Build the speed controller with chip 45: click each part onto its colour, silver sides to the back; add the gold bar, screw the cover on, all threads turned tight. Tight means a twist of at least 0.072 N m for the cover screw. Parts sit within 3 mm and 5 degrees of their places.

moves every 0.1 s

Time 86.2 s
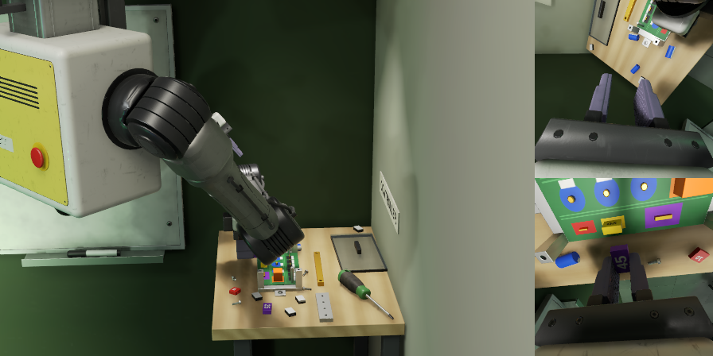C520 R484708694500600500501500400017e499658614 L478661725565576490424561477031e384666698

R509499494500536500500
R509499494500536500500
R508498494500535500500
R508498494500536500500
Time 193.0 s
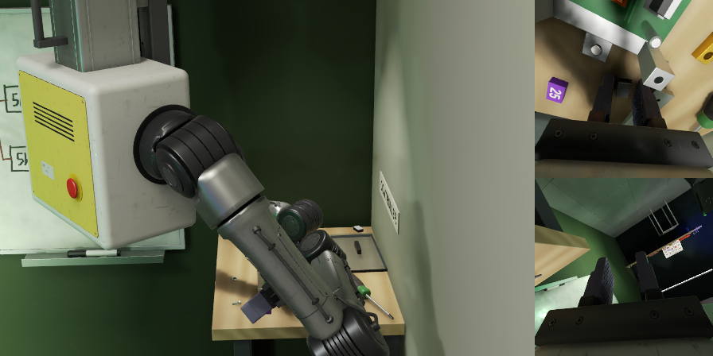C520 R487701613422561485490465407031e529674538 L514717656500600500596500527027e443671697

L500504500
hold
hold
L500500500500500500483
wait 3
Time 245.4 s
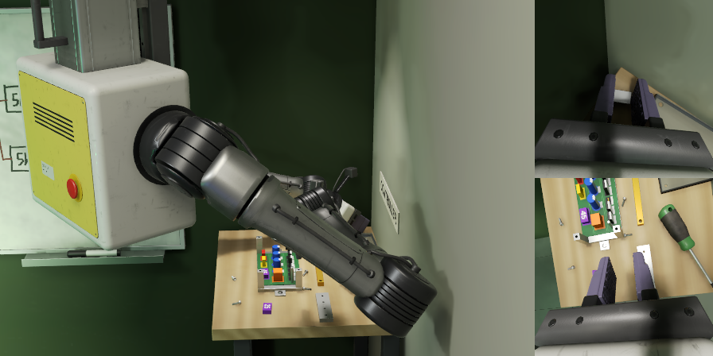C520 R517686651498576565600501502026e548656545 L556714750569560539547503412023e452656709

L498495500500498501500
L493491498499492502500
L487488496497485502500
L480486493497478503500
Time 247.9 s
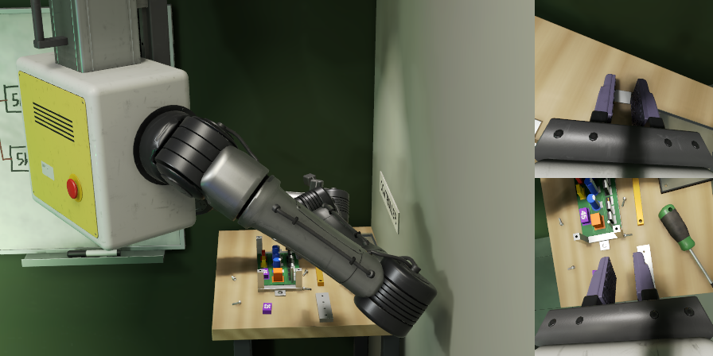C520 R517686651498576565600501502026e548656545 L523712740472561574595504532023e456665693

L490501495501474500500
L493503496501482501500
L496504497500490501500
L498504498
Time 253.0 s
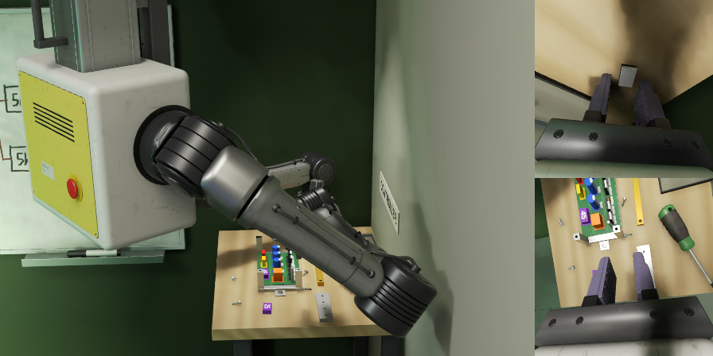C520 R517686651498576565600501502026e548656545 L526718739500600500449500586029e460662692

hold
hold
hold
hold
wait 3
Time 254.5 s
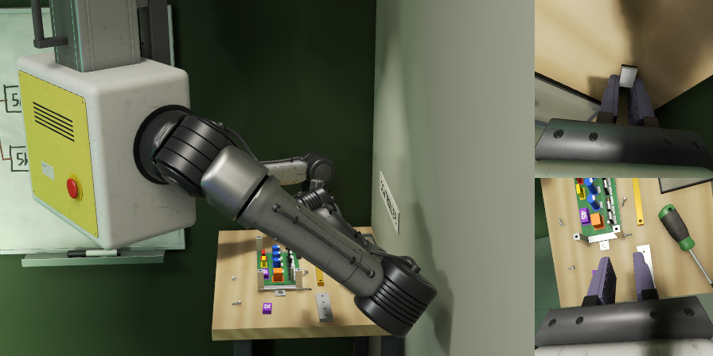C520 R517686651498576565600501502026e548656545 L526718739499600500449500586015e454659702

Le494492514
R500500500500500500495 Le495491513
R500500503500501502500 L500499500
R500500508500502506500 L500496500
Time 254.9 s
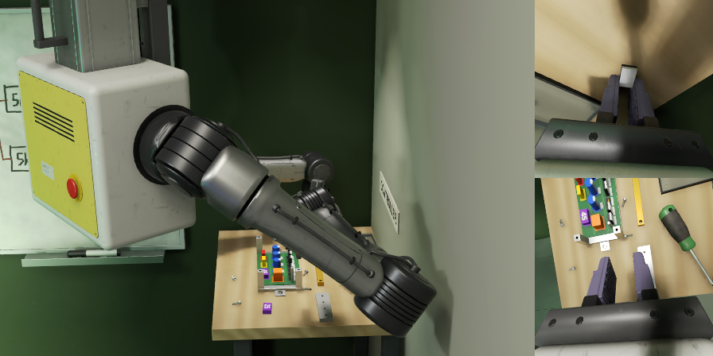C520 R517686652497576565600503501026e548656545 L526717739499600500449500586015e453656707

R499501516500505514500 L501491499500499499500e496498505
R499501525500508522500 L500486499
R499501531498510527500 L500482496499496498500
R498501534496511529500 L500481490497490496500
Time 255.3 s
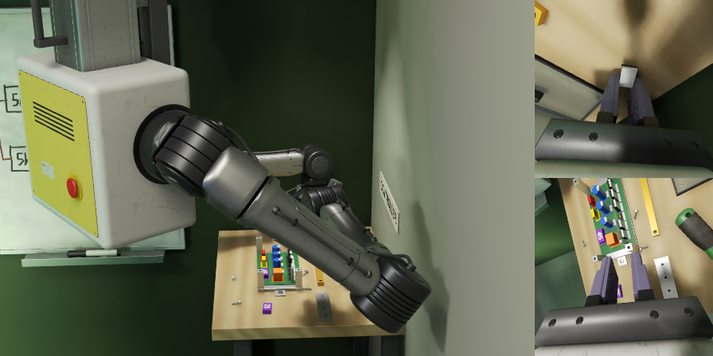C520 R517687662480573565593534490021e547658552 L526711737502600499446502584015e450657709

R498500534495511530500e492511529 L501482482494483493500
R498500534494510530500e490511529 L500485476491477490500
R498501533493509529500 L499488471489473489500
R499500532492509528500 L498489468487472489500
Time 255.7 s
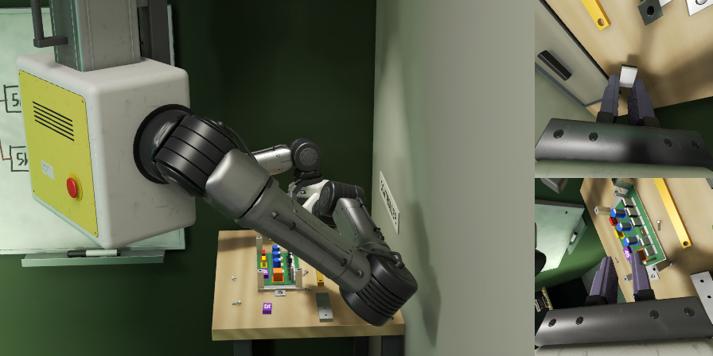C520 R517687677459565564568568474021e543662564 L526705727517598489422520560015e441664708

R500500526492507523500 L496489466485472490500
R499500518494504516500 L494488465484473491500
R499500509497502509500 L491488463482474492500
L488488461481475493500
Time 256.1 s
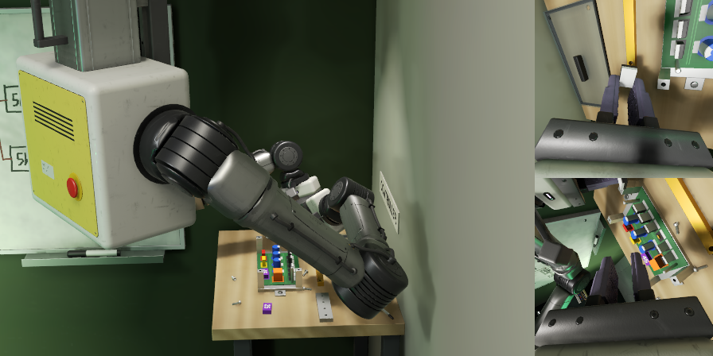C520 R517687683450560562551579465021e541664573 L523700713536591477411540520015e432676700

R500501500 L486488461480476494500
L485487461479478495500
L487489468482483496500
L490493477487488498500
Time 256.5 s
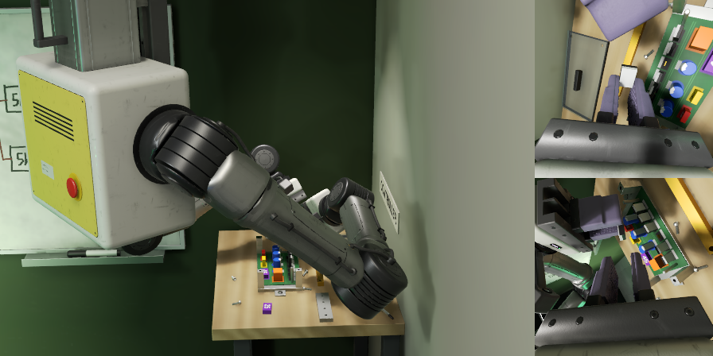C520 R517687683450560562551579465021e541664573 L516695698549580466413546482015e423686687

L494496488493494499500
L498498495
L500500499499500500500
hold
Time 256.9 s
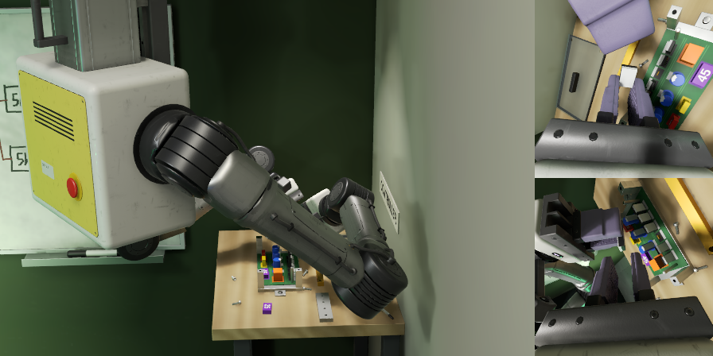C520 R517687683450560562551579465021e541664573 L515694696550579464414545477015e421687683

hold
R499501501
R497503503
R494505506
R492508508499501500500
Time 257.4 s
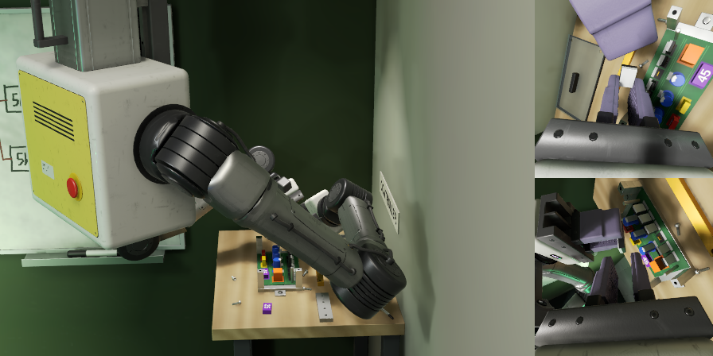C520 R516688685450560562551579465021e540665574 L515694696550579464414545477015e421687683

R492508508
R493507507
R495505505
R497504504
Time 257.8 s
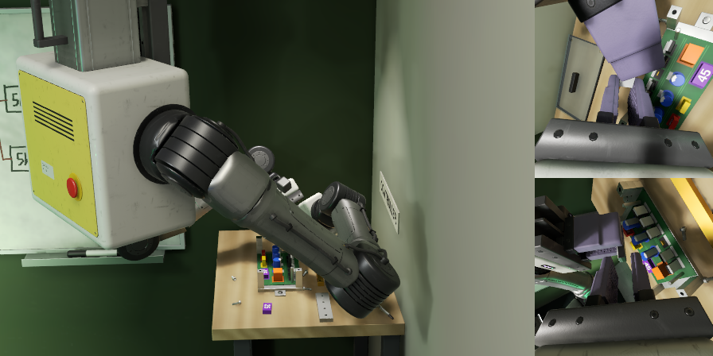C520 R513691687450561562551578464021e538666577 L515694696550579464414545477015e421687683

hold
hold
R500500500500500500480
hold
hold
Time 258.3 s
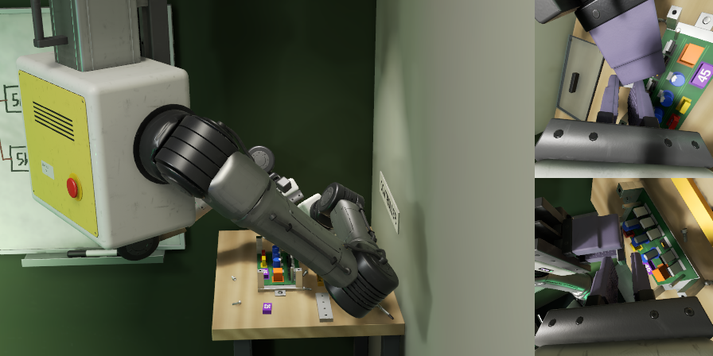C520 R513692688450561562551578464020e538666578 L515694696550579464414545477015e421687683

hold
hold
hold
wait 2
L500500500500500500512
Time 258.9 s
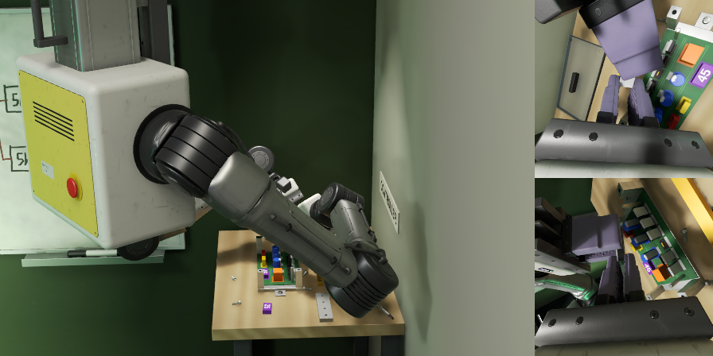C520 R513692688450561562551578464007e538666578 L515694696550579464414545477015e421687683

hold
hold
hold
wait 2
R500499499 L500499501
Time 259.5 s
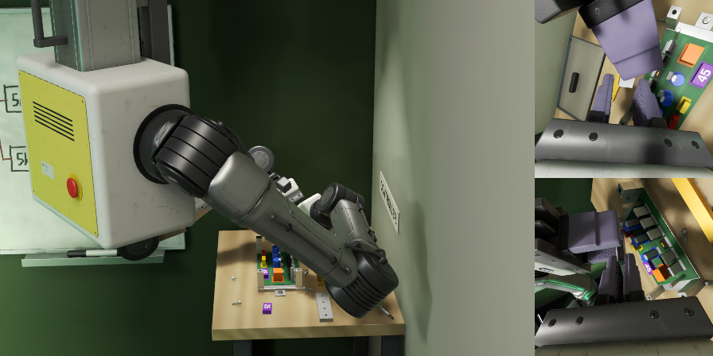C520 R513691688450561562551578464007e538666578 L515694696550579464414545477027e421687683

R502498498 L498496502
R504496496500500501500 L494492504
R505494494497503502500 L489488509
R505495494494508505500 L483486515
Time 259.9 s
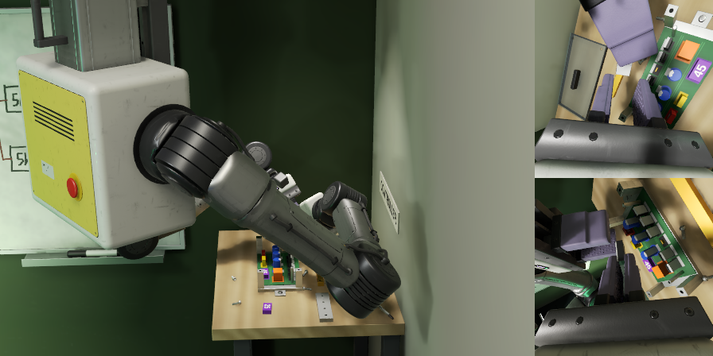C520 R514690686450561562549579462007e539665576 L513691698550579464414545477027e420687685

R502499498489515508500 L477489524
R499503501485520511500 L474493529
R497505503483524513500 L478497526
R497506504483526514500 L485499518
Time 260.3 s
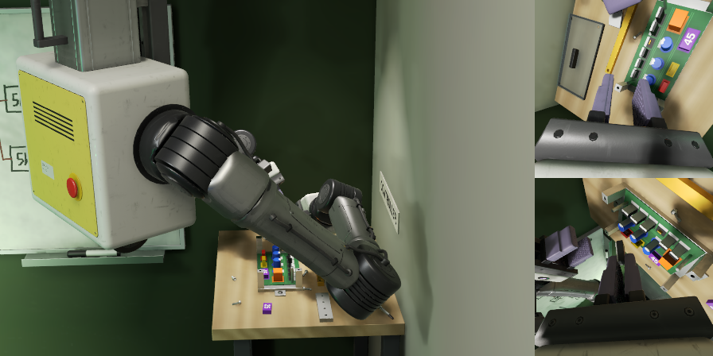C520 R514691686457566562524575438007e538666576 L504688709550579464414545477027e414686691

R497507503483527514500 L494500508
R497507503484528514500 L498500503
R497507504485528514500 L500500501
R497506504486529514500
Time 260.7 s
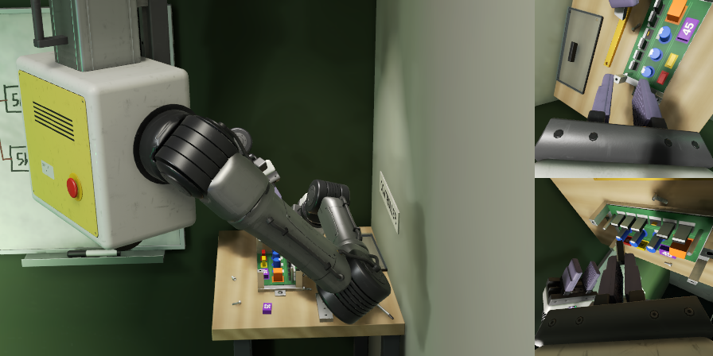C520 R513693688468572562482559421007e534670578 L502688711550579464414545477027e413685692

R497506504487529514500
R497507503488530514500
R497507503489530514500
R496506504489530514500
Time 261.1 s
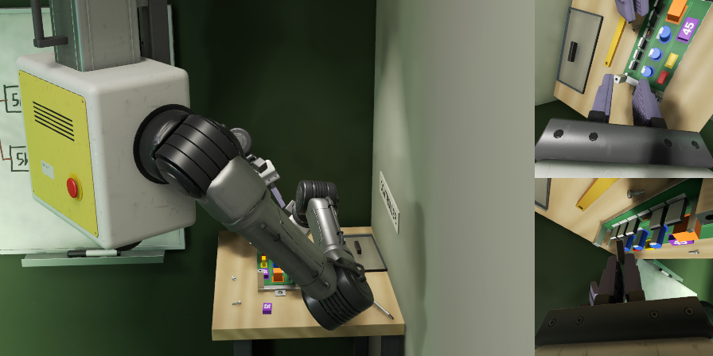C520 R512696689478577560439538430007e527675581 L502688711550579464414545477027e413685692

R497506504490531514500e475515508
R497506504491531513500e473515508
R497506503493531513500
R497506503493531512500
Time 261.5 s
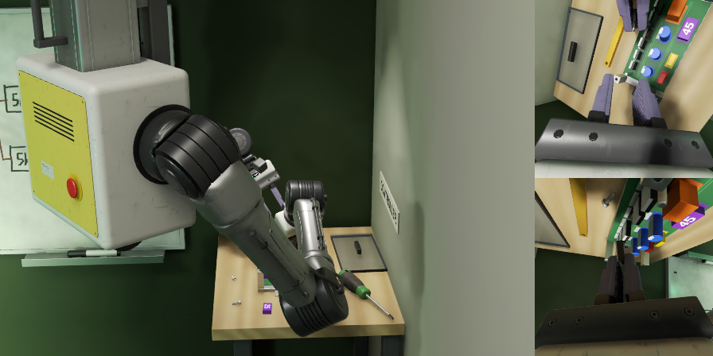C520 R510698691489581558409515461007e516680585 L502688711550579464414545477027e413685692

R497508503494529511500
R497509503496525509500
R498512502498516506500
R499514500499508503500
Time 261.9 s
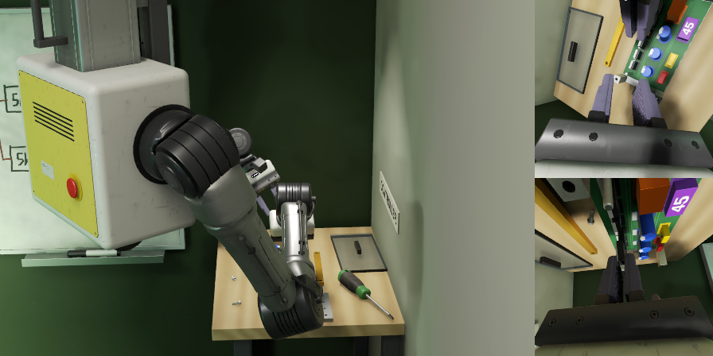C520 R509702692497583555400501494007e507684587 L502688711550579464414545477027e413685692

R501512500500503501500
R501508500500501501500
R500504500
hold
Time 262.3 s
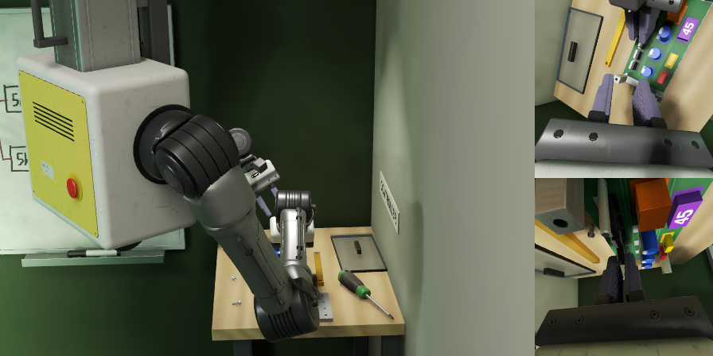C520 R510706692498583555400499497007e506685587 L502688711550579464414545477027e413685692

hold
hold
R500501500
R500502500
R500504500500501499500
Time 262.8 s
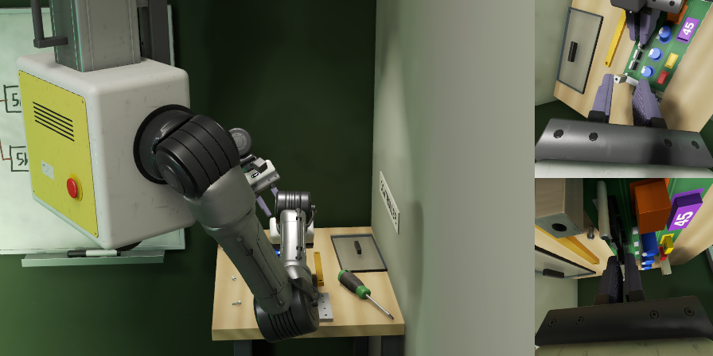C520 R509707692498583555400500497007e506685587 L502688711550579464414545477027e413685692

R500506500
R500507500
R500509501
R500511501
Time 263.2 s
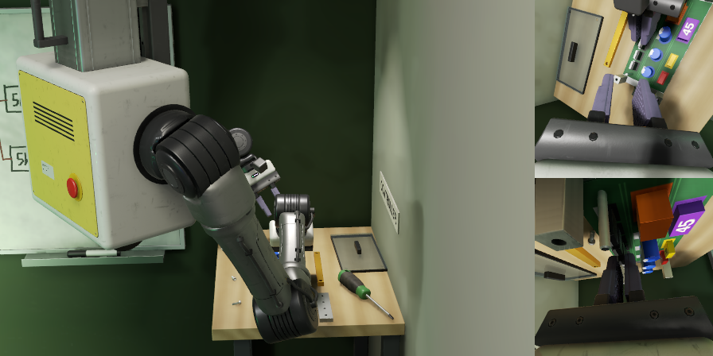C520 R509708692499583555400500498007e505685586 L502688711550579464414545477027e413685692

R500514501
R500514501
hold
R500509501
R500506501
R500502501
R500499501
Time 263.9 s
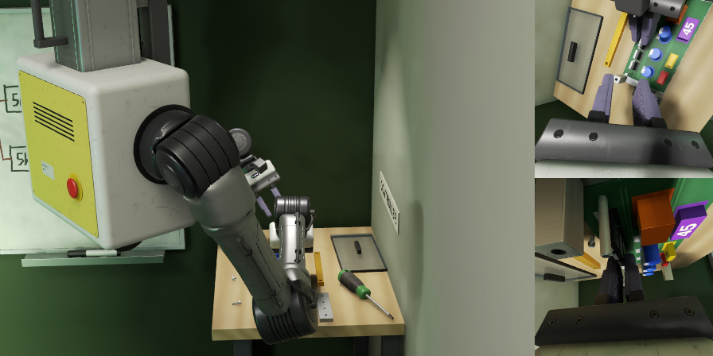C520 R509709692499583555400500497007e505685586 L502688711550579464414545477027e413686692

R500498501
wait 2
R500498501500500500510
R500498501500500500508
hold
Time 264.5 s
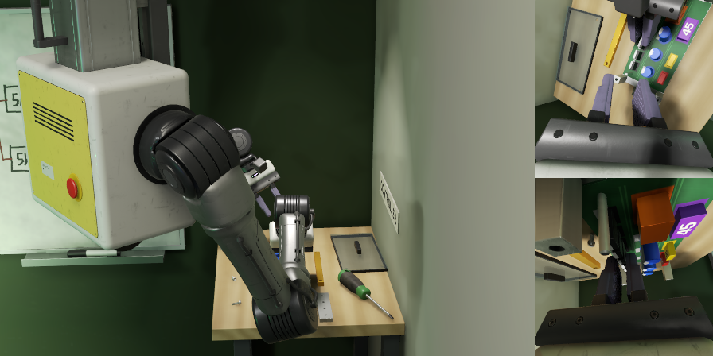C520 R509709692499583555400500498015e505685586 L502688711550579464414545477027e413685692

R500499500
hold
hold
R500499500
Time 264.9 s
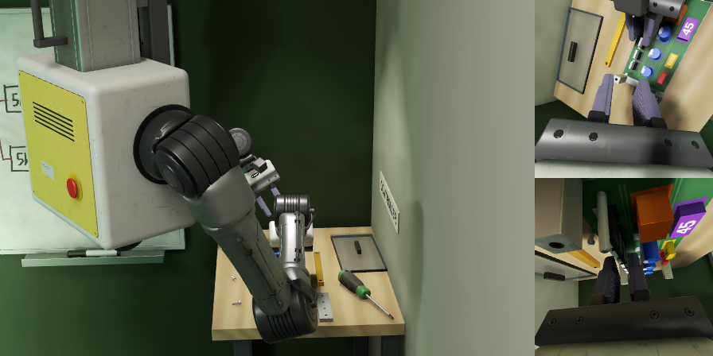C520 R509709692499584555400500498015e505685586 L502688711550579464414545477027e413685692

R500496500
R501490500499500500500
R503483499497500500500
R509482498491500500500
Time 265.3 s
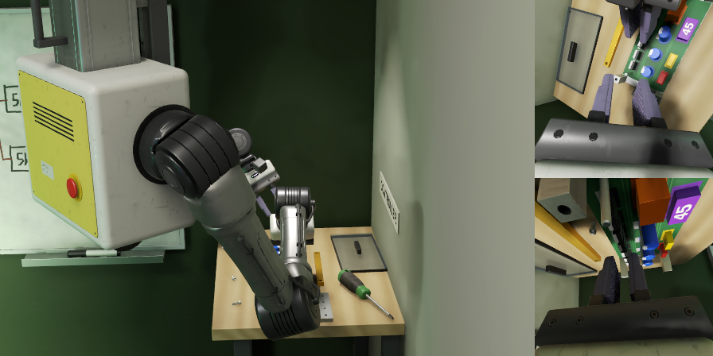C520 R510703692499585552400500498015e506684588 L502688711550579464414545477027e413685692

R518488496481500500500
R527494494473501499506
R532498493468501498500
R529500492470501499500
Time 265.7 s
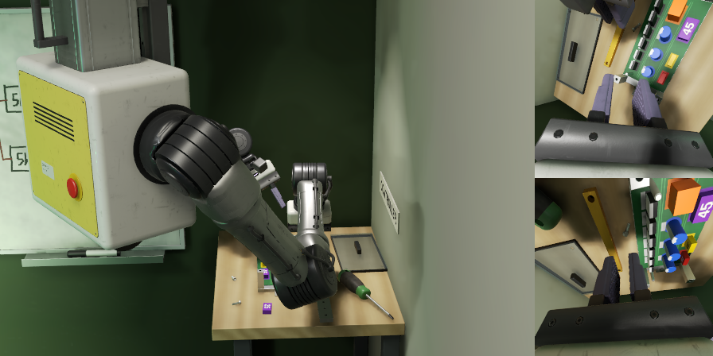C520 R521701689500599516400500499020e514675600 L502688711550579464414545477027e413685692

R521499494478500499500
R512499496487500499500
R505500498
hold
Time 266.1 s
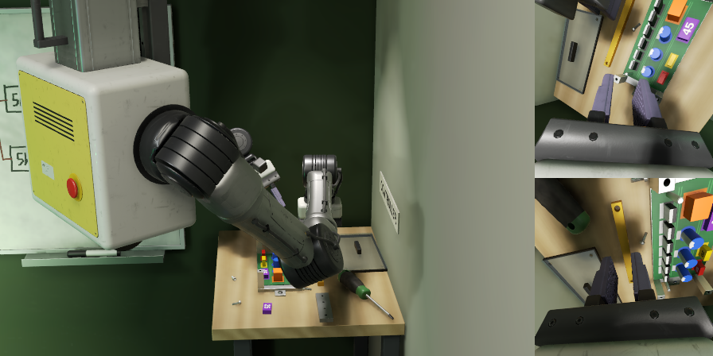C520 R526701687500600500400500499021e517668607 L502688711550579464414545477027e413685692

R500501500500500500500
hold
hold
R500504500
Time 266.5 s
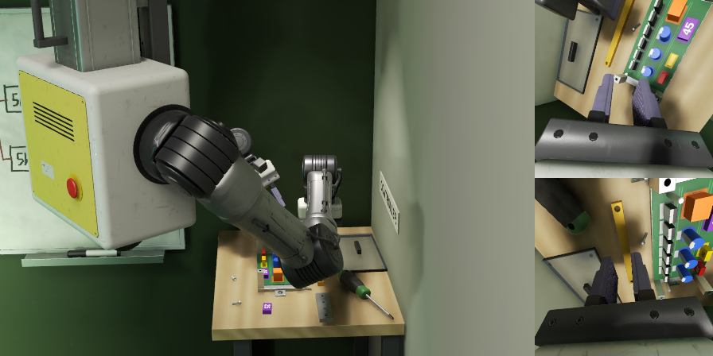C520 R526701687500600500400500499021e517668607 L502688711550579464414545477027e413685692

R500509499
R499516499
R499522499
R499525499
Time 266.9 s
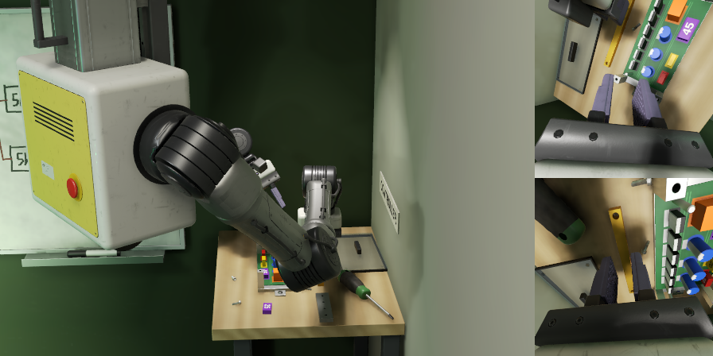C520 R526709687500600500400500499021e516669606 L502688711550579464414545477027e413685692

R500524499
R500520499
R500516499
R500510500
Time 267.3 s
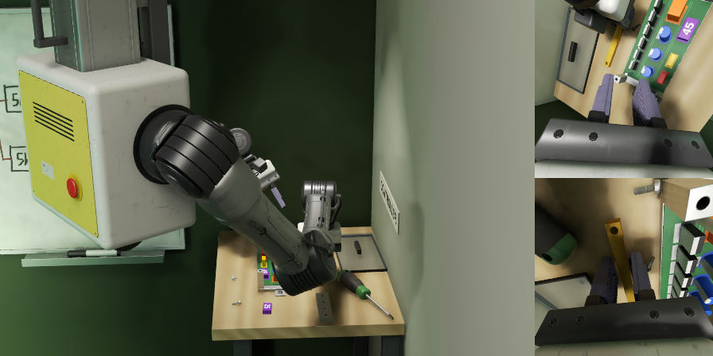C520 R526717686500600500400500499021e514671606 L502688711550579464414545477027e413685692

R500505501
R500502501
hold
hold
R500500499500500500479
